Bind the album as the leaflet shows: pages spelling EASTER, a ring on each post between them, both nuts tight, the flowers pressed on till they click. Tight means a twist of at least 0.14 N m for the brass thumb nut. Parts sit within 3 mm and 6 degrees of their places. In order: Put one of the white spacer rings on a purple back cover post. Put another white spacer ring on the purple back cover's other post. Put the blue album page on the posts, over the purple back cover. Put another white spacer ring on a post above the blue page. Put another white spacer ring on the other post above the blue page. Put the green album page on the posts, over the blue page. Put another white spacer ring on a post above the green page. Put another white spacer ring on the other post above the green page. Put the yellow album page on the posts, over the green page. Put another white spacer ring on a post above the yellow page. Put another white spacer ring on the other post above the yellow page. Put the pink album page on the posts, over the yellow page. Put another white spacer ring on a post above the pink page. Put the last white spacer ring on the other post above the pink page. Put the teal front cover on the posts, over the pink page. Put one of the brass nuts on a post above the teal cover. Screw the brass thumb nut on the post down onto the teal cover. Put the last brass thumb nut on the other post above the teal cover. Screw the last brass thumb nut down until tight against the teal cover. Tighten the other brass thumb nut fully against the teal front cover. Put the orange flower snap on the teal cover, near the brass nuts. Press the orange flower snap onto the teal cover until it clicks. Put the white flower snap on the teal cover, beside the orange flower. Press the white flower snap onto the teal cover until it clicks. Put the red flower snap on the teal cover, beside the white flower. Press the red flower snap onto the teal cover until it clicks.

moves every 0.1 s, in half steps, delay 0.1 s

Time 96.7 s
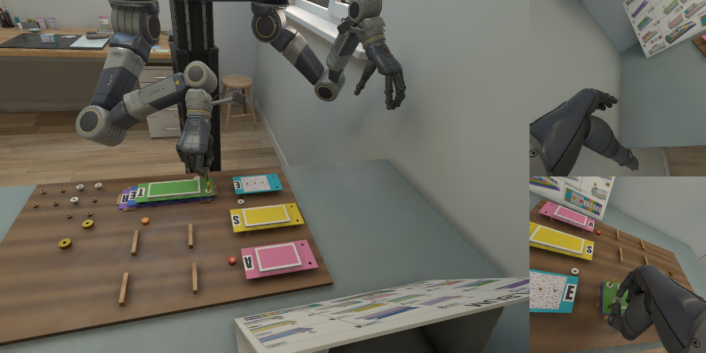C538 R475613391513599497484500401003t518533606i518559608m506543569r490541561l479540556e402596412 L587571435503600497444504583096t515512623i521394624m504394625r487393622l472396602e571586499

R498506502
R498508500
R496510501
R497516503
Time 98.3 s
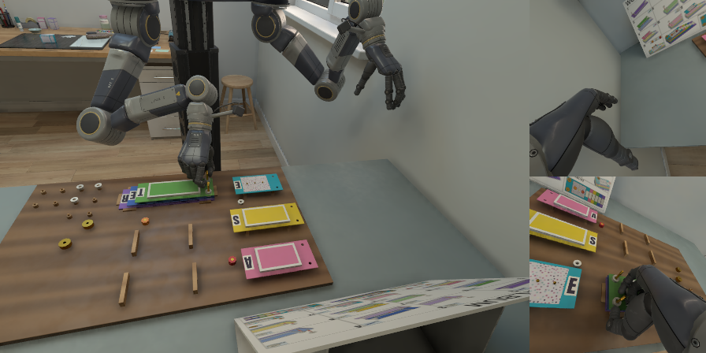C538 R475621391513599497484500401014t517526606i517567608m506543572r490541563l478540557e399599416 L587571435503600497444504583096t515512623i521394624m504394625r487393622l472396602e571586499

R500474500r500500502
R503458497500498500500l501500501
R513448493500494502500
R538458476501488504500
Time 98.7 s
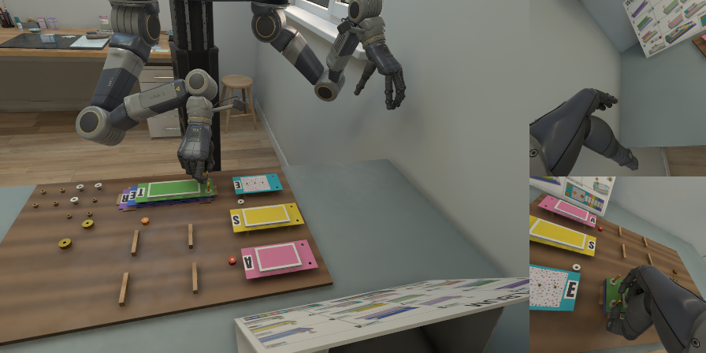C538 R475614391513599497485499401014t517527606i517568608m506543574r490540566l479540559e403596411 L587571435503600497444504583096t515512623i521394624m504394625r487393622l472396602e570585499

R565476458501482506500e549460451
R577490449501480506500e552458454
R579496446499480506500e551462463
R577498447499480506500e551464471
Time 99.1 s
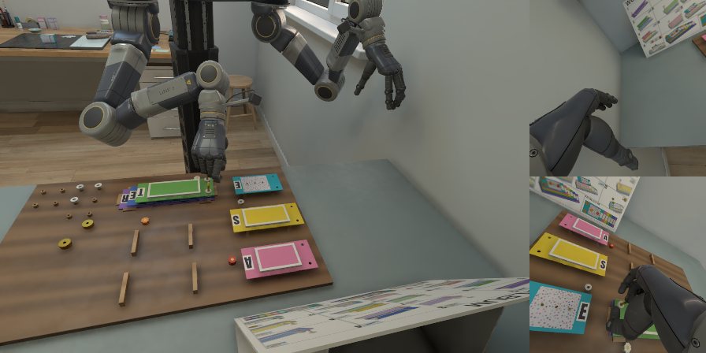C538 R487610383509600500496500400014t517527606i517568608m506543574r490540566l479540559e412589404 L587571435503600497444504583096t515512623i521394624m504394625r487393622l472396602e571586499

R577498447499480506500e552462475
R577500447497478505500e555460478
R575500449497480505500
R564504456499482504500
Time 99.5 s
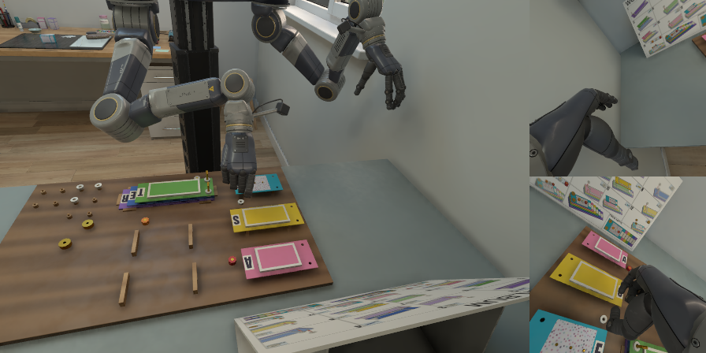C538 R507610369503600501514500401014t517527606i517568608m506543574r490540566l479540559e427579397 L587571435503600497444504583096t515512623i521394624m504394625r487393622l472396602e571586499

R550506465498486502500
R526512480496492501500
R507514492498496500500
R498512498
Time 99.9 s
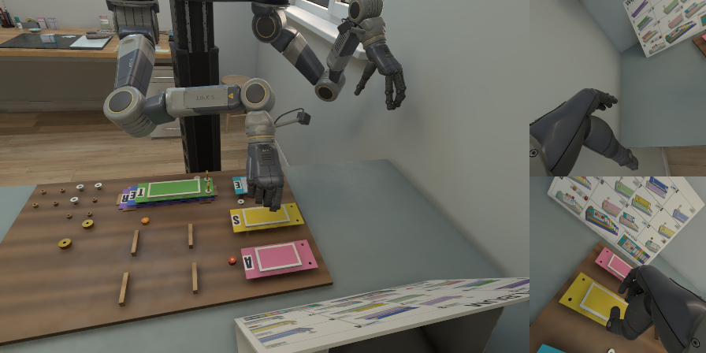C538 R516611363500600500522500402014t517527606i517568608m506543574r490540566l479540559e433576396 L587571435503600497444504583096t515512623i521394624m504394625r487393622l472396602e571586499

hold
hold
hold
Rt500500501i500501502m500500501
Rt501494509i500508510m499501512
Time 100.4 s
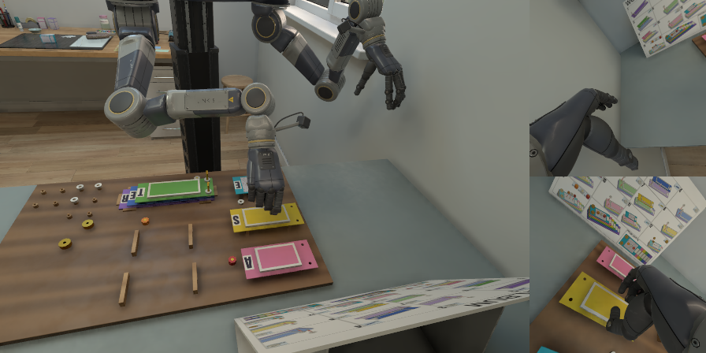C538 R516613363500600500523500403014t517527606i517568608m506543574r490540566l479540559e432577397 L587571435503600497444504583096t515512623i521394624m504394625r487393622l472396602e571586499

Rt500481517i501523517m498511532
Rt500469515i504532513m499539546
Rt500470508i505525506m501559537
Rt499480500i505511500m502545518
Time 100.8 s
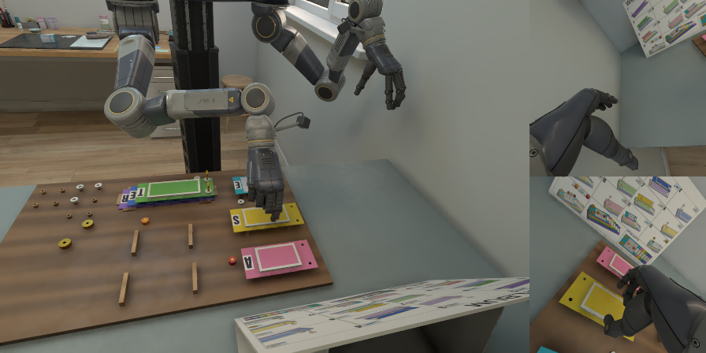C538 R516613363500600500523500403049t518509623i518591625m505554607r490540566l479540559e432577397 L587571435503600497444504583096t515512623i521394624m504394625r487393622l472396602e571586499

Rt498491499i503506499m501525502
Rt498496499m500511500
Ri501503499m500507500
hold
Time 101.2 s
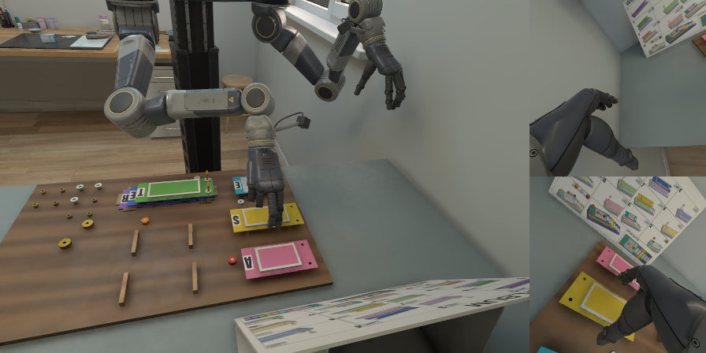C538 R516613363500600500523500403096t516488623i523606624m506602625r490540566l479540559e432577397 L587571435503600497444504583096t515512623i521394624m504394625r487393622l472396602e571586499

R498504500t500508501i500493501m500495500
R496512501500498500500t500510501i500491501m500490500
R496520501i500492501m500495500
R498522500m500495500
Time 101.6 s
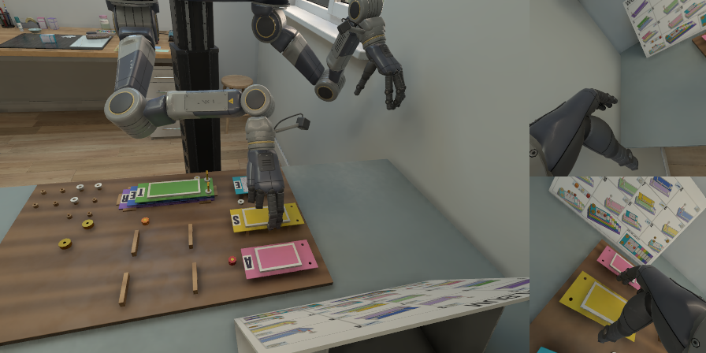C538 R516614363500600500523500403091t516494624i523599625m506601625r490540566l479540559e432577397 L587571435503600497444504583096t515512623i521394624m504394625r487393622l472396602e571586499

R498522502500500498500t499505501i500497500m500498500r500500499
R498520502t499500500i500499500r500499500
R498516500r500499500e498502500
R498510500t500498500r500500501
